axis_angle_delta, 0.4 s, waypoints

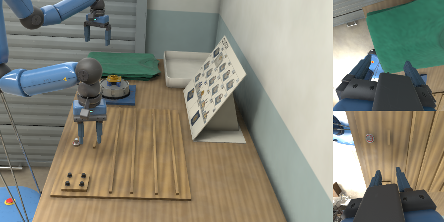R 320 -413 90, 0 1 -100, 98 -21 0, 42. L 553 352 137, 0 0 -100, 72 -70 0, 94. Base. Camera 43 -1519 777, 38 80 -46, 91 -40 7

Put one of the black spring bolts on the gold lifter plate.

right position: -4.3 -9.1 -2.2; rotation: -0.02 0.01 1.00 20.6
left position: 0.0 0.0 0.0
base: 0.0 0.0 0.0
